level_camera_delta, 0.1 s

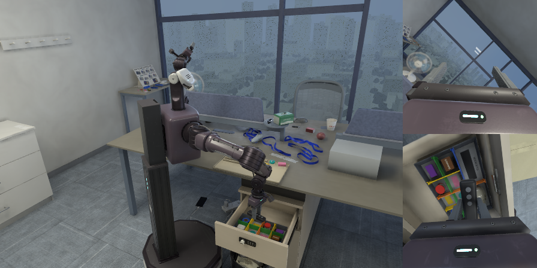R 252 1004 1242, -4 100 -4, -71 -6 -70, 33. L -100 180 1939, 21 -30 93, 67 -65 -36, 110. Base. Camera 1179, -2 38 93, 100 5 0

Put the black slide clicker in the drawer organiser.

R520541475500486500496 L500500500500500500500 B500500500
